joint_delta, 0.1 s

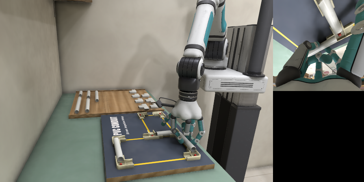R joints -61 35 110 3 34 -134, 300 450 41, -1 4 -100, -97 -22 0, 28, tips 0 -9 147, 111 -36 130, 16 23 147, -17 23 147, 20 6 93. Torso joints 728. Base. Camera 468 1034 387, 1 -96 -28, -100 -1 3

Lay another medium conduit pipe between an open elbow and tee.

R492510486475516528485t500506497i501500499m497494498r503495498l500500500 B500500500
